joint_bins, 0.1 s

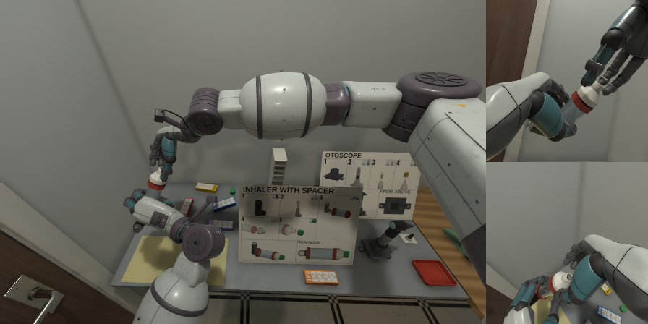R joints 104 24 -95 109 74 -45 73, 568 225 359, -31 40 -86, 86 51 -7, 60, tips 21 18 153, 34 99 155, 9 98 154. L joints 8 10 -26 130 100 92 -80, 523 269 270, 75 47 -47, 16 -81 -56, 40, tips 23 -26 153, 33 -86 154, 9 -85 155. Torso joints 550. Base. Camera 137 -5 737, 76 -3 -65, -5 -100 0

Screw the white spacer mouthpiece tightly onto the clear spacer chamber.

124 130 129 124 147 140 90 129 128 128 128 128 128 128 128 128 128 128 128 128 128 128 128 128 54 128 128 128 128 128 128 128 128 128 128 128 128 128
